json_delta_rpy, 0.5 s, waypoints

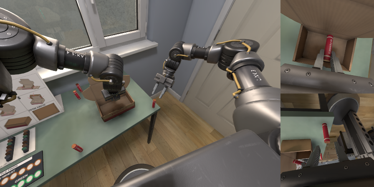R 491 -262 908, -36 56 -74, -84 -54 0, 42. L 541 -3 920, 39 9 -91, 22 -98 0, 19. Base. Camera 125 -26 1386, 64 -21 -74, -32 -95 0

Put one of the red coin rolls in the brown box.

{"right": {"position": {"x": -12.6, "y": 14.2, "z": -35.5}, "rotation": {"roll": -0.1, "pitch": 0.1, "yaw": -0.5}, "grip": 0.29}, "left": {"position": {"x": 2.6, "y": 1.2, "z": -72.4}, "rotation": {"roll": -1.4, "pitch": 5.4, "yaw": -0.1}, "grip": 0.15}}
